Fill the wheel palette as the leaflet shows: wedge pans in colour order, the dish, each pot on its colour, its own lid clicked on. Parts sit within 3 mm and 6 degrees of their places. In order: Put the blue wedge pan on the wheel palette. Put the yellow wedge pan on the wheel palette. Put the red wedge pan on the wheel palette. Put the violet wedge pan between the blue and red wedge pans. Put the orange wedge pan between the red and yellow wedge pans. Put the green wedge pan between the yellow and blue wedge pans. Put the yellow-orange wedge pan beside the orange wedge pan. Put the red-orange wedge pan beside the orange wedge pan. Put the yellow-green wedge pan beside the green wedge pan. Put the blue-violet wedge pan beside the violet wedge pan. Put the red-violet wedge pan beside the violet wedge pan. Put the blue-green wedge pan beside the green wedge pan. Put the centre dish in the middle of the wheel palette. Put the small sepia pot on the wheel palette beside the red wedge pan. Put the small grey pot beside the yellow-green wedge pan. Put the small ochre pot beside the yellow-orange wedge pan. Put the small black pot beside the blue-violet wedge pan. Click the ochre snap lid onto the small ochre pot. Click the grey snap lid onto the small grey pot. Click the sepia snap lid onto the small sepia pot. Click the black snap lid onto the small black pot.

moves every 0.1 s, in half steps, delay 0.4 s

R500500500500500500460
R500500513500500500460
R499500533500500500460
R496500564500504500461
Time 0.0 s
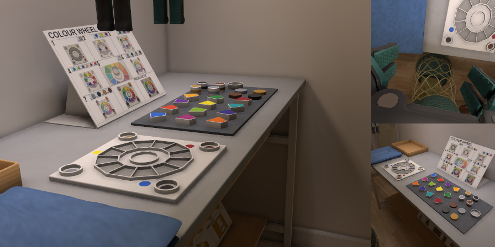C517 R488511400500600500553500585112e577400459

R495500594500508500500e522508552
R494498611500512500500e527510561
R493498621500518500500e531510557
R494500624501522498500e531510551
R492500626503522500500e530512548
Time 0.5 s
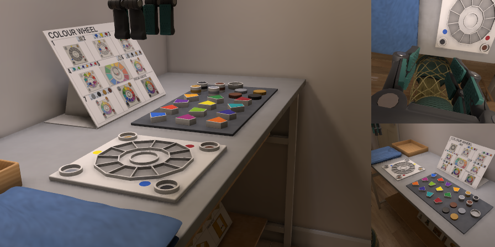C517 R487511410500600500554500584058e579400464

R491500625502522501500e527512546
R492498626502522501500e527512543
R494498624503522500500e522514539
R492500623501522498500e518516538
R489504623500522500500e514518537
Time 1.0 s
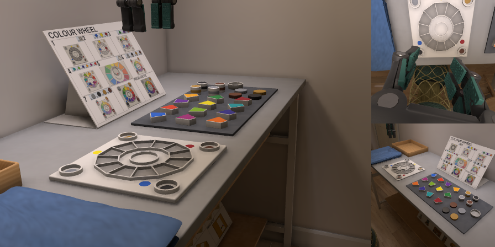C517 R485511443500600500568500573058e587404480

R491510625503522500500e511520537
R495518623503522500500e504524537
R492528620502522501500e499526536
R491542615502524501500e491530536
R492556610503524500500e484536536
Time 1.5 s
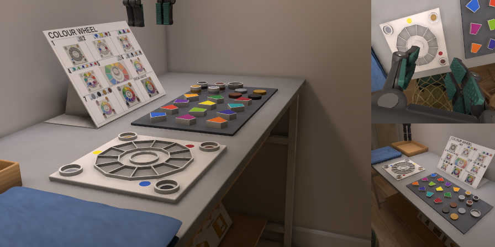C517 R483512481500600499583500555058e594410494

R491570602503522500500
R494584589502522501500
R494598573502522501500
R494608557502522501500e460546527
R495612540502520501500e458548525
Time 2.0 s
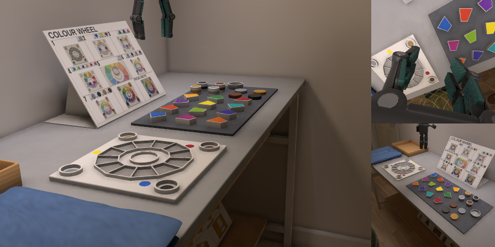C517 R481526513500600500593500536058e591419505

R497610526502516501500e458544517
R497596513502512501500e460540511
R497578503e467534509
R500558500500502500500e475526508
R501540498500502500500e483518504
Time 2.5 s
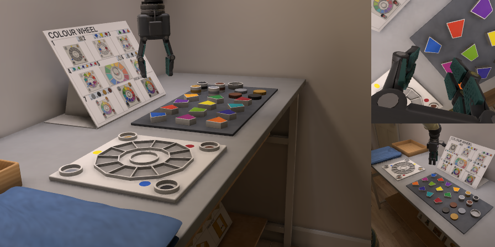C517 R480554528500600499598500518058e580432512

R498522499e490510502
hold
hold
hold
hold
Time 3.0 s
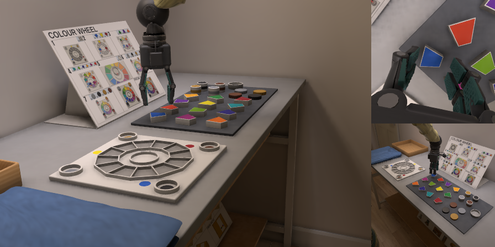C517 R480569528500600500599500514058e575438514

hold
R500508497
R501516496
R501526496
R500530497
R500528497
R498522499
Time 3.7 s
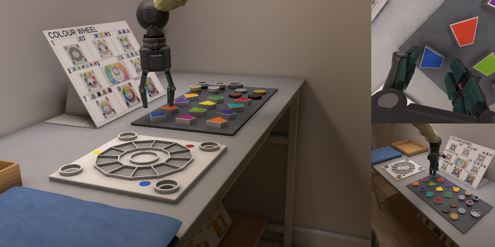C517 R480571528500600500599500514058e574439514

R500512500
hold
hold
hold
R500500500502500501478
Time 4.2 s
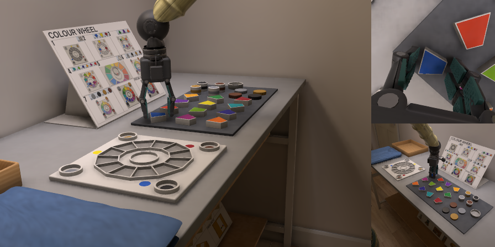C517 R480578528500600500599500514058e571442514

hold
R500500497500500500500
R500500497
R500496500
R501478498e512492502
R501458493500498500490e518482500
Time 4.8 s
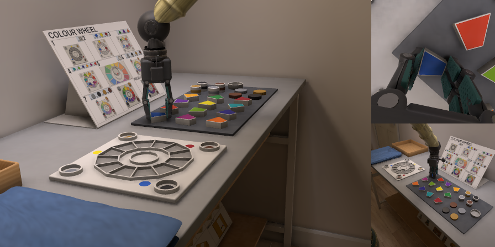C517 R480578528500600500599500514043e571442514

R500448472500490500500e517472488
R499448442500480500500e514466480
R497458412501462498500e508468478
R498472389501446498500e501476480
R500486381498438499500
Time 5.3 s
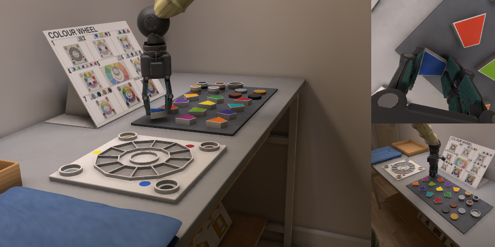C517 R480572527500600500599500516043e574438513

R498494379497438500500
R498498379497438500500e484494482
R500500378500438500500e478500482
R500500378500438500500
R498500379498438499500
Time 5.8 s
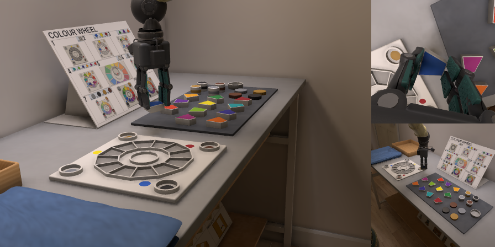C517 R480564503500600501586500552043e574432508

R498500379498438499500e467506480
R498502379497438500500e464510481
R500506386497442500500e461512475
R498510395500448500500e459514474
R498516411500462500500e459514474
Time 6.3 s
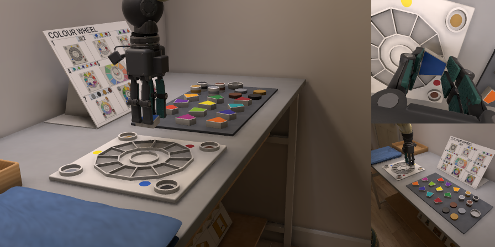C517 R479564470500600501542499591043e567430501

R499520432497478500500e465512474
R501522462497490500500e476510482
R500522484e482510493
R498518496e488508498
R498512499e494506498
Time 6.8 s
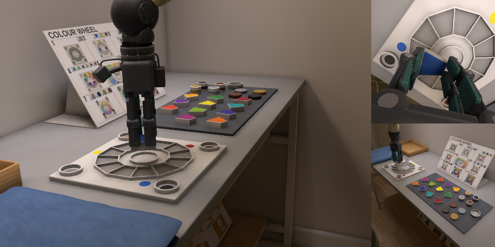C517 R479566440500600501493499600043e556433493

Re498502499
hold
R502500501
hold
hold
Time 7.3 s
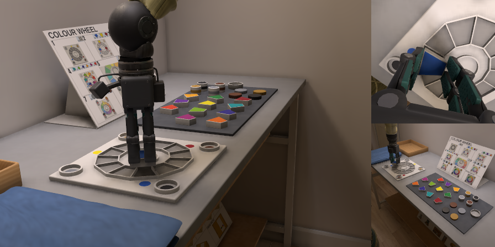C517 R479571435500600500488500599043e552435491

hold
R500500497
R502502494
R502504494501502498500
R501506498
R500508500500500500500
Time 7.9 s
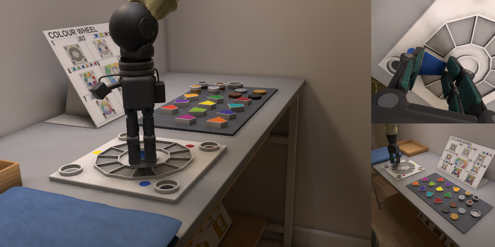C517 R479571435500600500488500599043e552435490

R500510500
R500510500
R500508500
R500508500
R500508500
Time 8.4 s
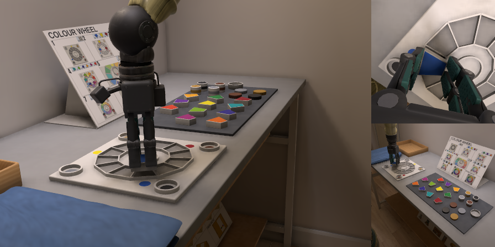C517 R479573434500600500489500599043e550435489

R501508498
R500508497
R500506500
R500504500
hold
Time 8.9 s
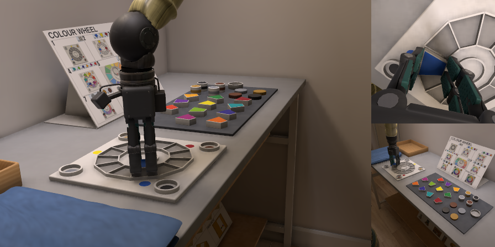C517 R479576434500600500489500599043e549437489

hold
hold
R500500500500500500515
hold
hold
hold
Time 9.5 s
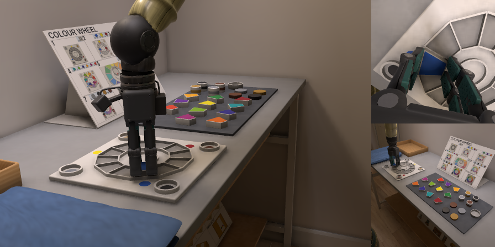C517 R479577434500600500489500599043e548437488

R500488500
R502470501e516490508
R506460518e531488523
R513464544500498500500e542488537
R521474575500492500500e555496556
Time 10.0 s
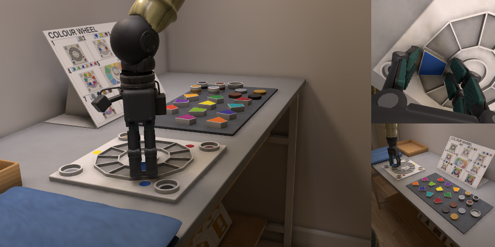C517 R479577434500600500489500599058e549437489

R530484602500484500500e568506574
R536492617500480500500e578514582
R536496623500478500500e580520582
R537498621501478498500e581524577
R536498620501478498500e581526572
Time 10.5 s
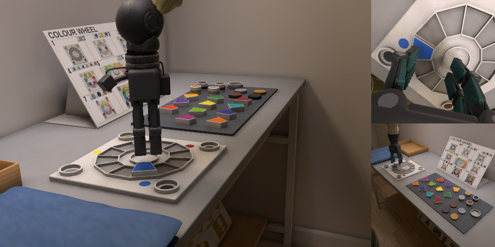C517 R483568446500600500485500599058e562435501

R535500622501476498500e583528566
R536500623501476498500e583530560
R536500623503478500500e582530555
R533498623502478501500e580532550
R535498622500476500500e577534545
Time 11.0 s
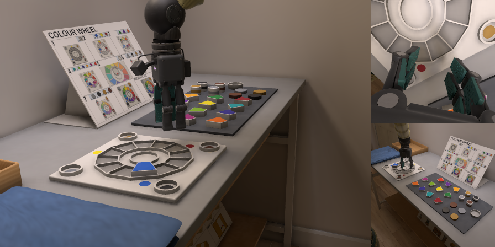C517 R493567480500600500464500593058e585442523

R535498622501476498500e570534537
R536500623503478500500e569534533
R535500622503478500500e565536531
R533500618503478500500e556534526
R531504611502482501500e546532520
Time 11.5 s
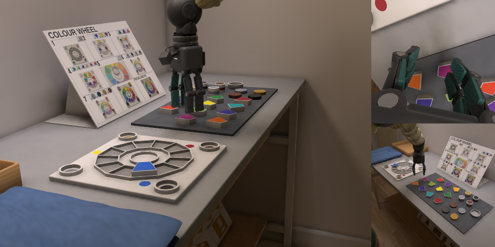C517 R502567510500600499446501584058e603450534

R525506596500486500500e536530516
R522508577501492498500
R514514553503496500500
R505522525
R501518506
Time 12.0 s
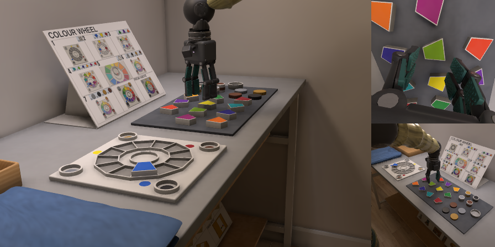C517 R512568546500600499430500571058e623461543

R498508499
R500500497
hold
hold
hold
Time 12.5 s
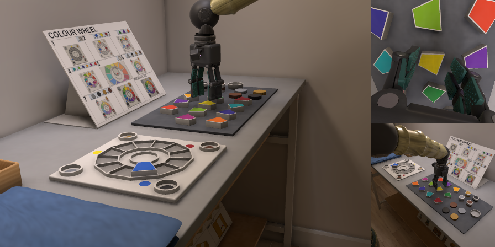C517 R515573556500600500427500569058e624464545

hold
R498498499
R497498497
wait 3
R506504499
R510508500
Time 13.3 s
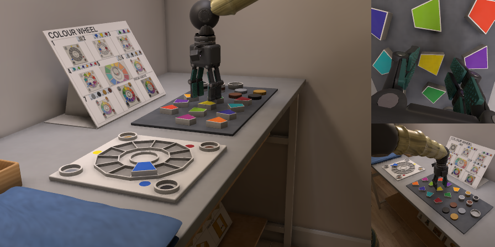C517 R515573555500600500427500569058e623464544

R510514500
R507518501
R503518500498500499500
R501512498
R501506498
hold
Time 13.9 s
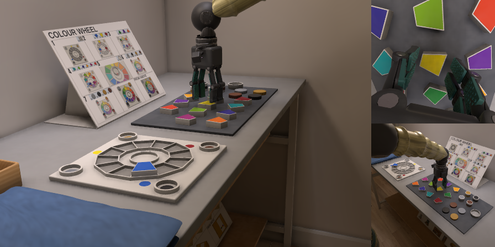C517 R516575556500600500427500569058e624464545

R498500499
Re503506503
hold
hold
hold
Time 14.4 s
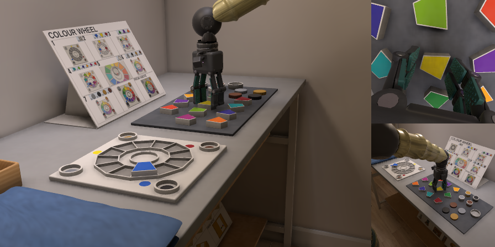C517 R517578556500600500427501569058e624466545

hold
R501498498500500500478
hold
hold
R498500499
R498488499
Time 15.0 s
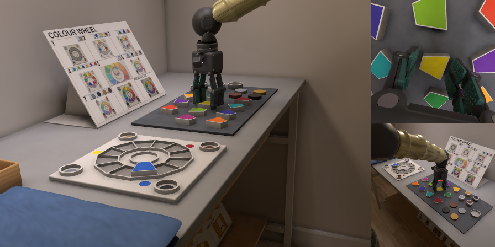C517 R517578556500600500427501569058e624466546

R498468499502500501500
R490450484502500501490
R476444460500498500500
R459452433501494498500e470470486
R446466409501490498500e450472482
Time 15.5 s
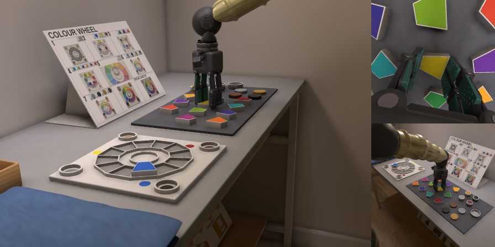C517 R517576556500600500427500569043e625465545

R437480394500488500500e433472478
R433490390499488502500e424476476
R433496390499488502500e418480474
R433500390499488502500e416482470
R434500391500488500500e416486467
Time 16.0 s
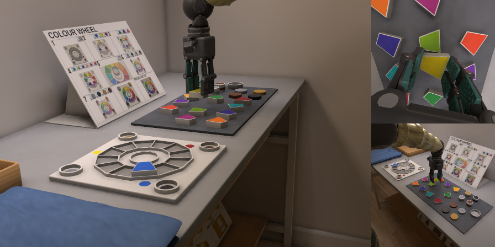C517 R509565542500600501425500566043e619458542

R435500390500488500500e413488464
R434500388497486500500e412492462
R433498390499486502500e413492457
R434500391499488502500e413496452
R434500391499488502500e413498449
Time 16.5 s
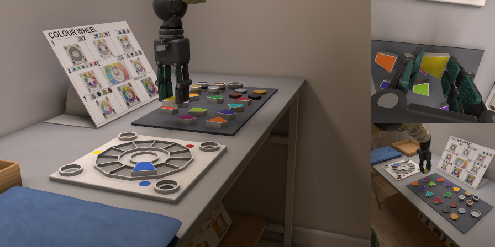C517 R490564513500600501418499557043e596452533

R436504395500488500500e415504449
R439510401500490500500e420508450
R448516416499492502500e432512454
R459524433499494502500e445514463
R473528457e461516475
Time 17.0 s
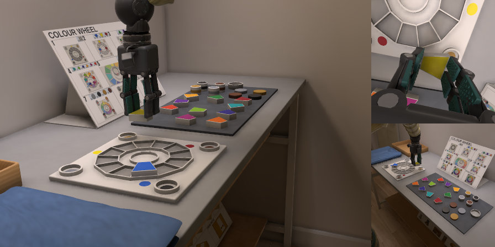C517 R470564479500600501411500545043e567450518

R487530479e476516488
R495524493e488512498
R500514500
R502506501
hold
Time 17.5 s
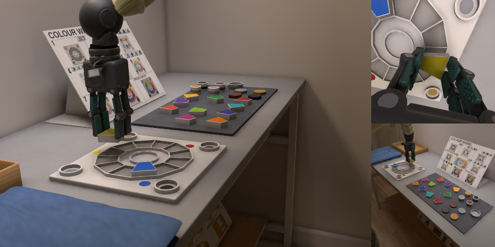C517 R459570461500600500408500540043e552454508

hold
hold
hold
hold
hold
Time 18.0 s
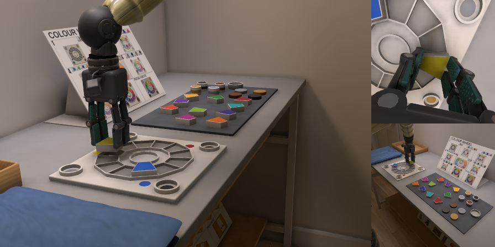C517 R459573461500600500408500540043e552455509

hold
R503502503
R506502505
R506504505
R503506503
R500510500
R500512500
R500512500
R500510500
R500508500
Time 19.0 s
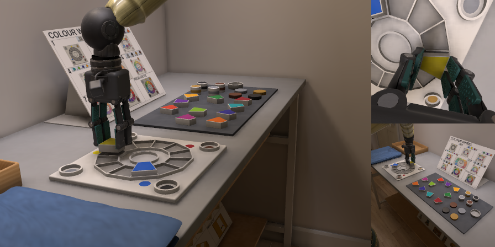C517 R460574462500600500408500540043e552456509

hold
hold
R501502498500500500515
hold
hold
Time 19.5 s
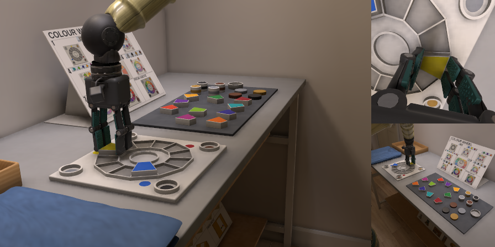C517 R460577462500600500408500540043e551457509

hold
R500492500
R500474500
R508462509e522486511
R524464528e539486525
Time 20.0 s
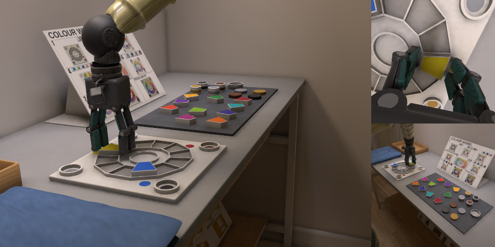C517 R460577462500600500408500540058e551457509

R542474553e556482536
R560482575500504500500e574484548
R574488587500506500500e586490556
R579494593500506500500e592494558
R579498596500506500500e593498553
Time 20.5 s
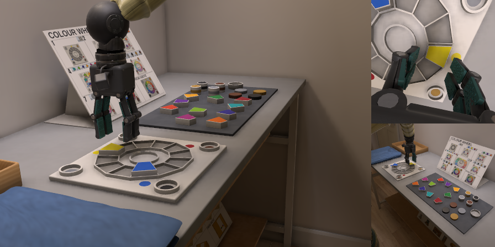C517 R463570466500600500408500540058e556454511

R577500595500506497500e594502549
R579500593500506497500e594506546
R577498595501506498500e599506543
R579500593501506498500e598512539
R579500593501506498500e599516535
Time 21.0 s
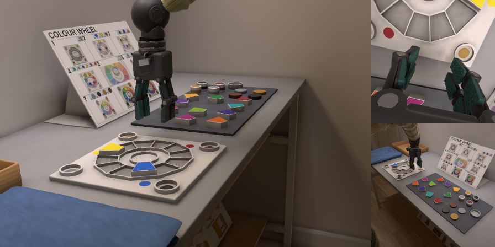C517 R486568493499600500411500545058e585452529

R577498595501506498500e600516530
R577498595501506498500e601520526
R577500595501506498500e600524523
R577500595501506498500e598526519
R577498595501506498500e597528515
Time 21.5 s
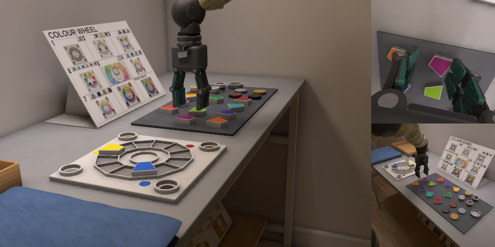C517 R505568517499600500413500550058e607454538

R577500595501506498500e592532511
R574500592501506498500e586534509
R569502586501506498500e576534505
R561506576e563530502
R550510562501502498500e547530503
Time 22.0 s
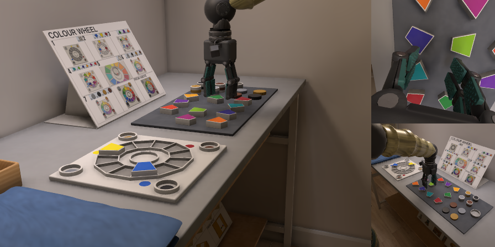C517 R529568545500600500417500555058e640464545

R534512546e530520501
R518518525e512510502
R505518507
R500510500
hold
